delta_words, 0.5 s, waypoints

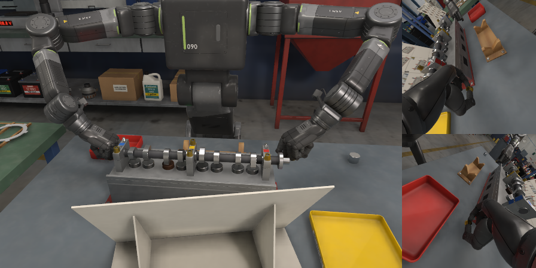R -307 541 773, 0 100 1, 100 0 -4, 2, tips 18 34 106, 18 57 108, 7 45 63, -10 43 56, -22 42 51. L 257 505 702, 1 100 1, 100 -1 9, 2, tips 17 -34 106, 18 -57 108, 6 -45 62, -10 -43 56, -22 -42 51. Base. Camera 582, -1 50 86, 100 2 0

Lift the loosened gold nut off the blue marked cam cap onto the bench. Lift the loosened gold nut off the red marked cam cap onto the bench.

R left 3 down 43 away 2 cw 5 close 2t501510495i502489492m500500500r500499500l501499501 L right 5 down 78 away 3 cw 12 tipleft 1 close 2t501490495i502512493m500500501r500500500l500500500 B500500500
